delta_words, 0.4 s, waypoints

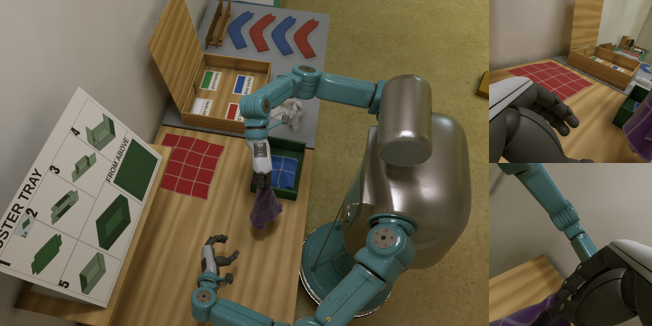R 51 926 497, 1 98 -21, 6 -21 -98, 0, tips 17 44 122, 22 55 125, 5 49 123. L -50 1115 372, 63 56 54, 65 0 -76, 42, tips 15 -18 124, 21 -75 125, 4 -75 125. Base. Camera 1256, 0 85 52, 100 0 0

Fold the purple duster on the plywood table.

R right 7 away 1 ccw 15t502521490i498483492m500496498 L right 6 up 3 away 3 tipaway 6 tipright 8 open 1t500500500i500500500m500500500 B500500500
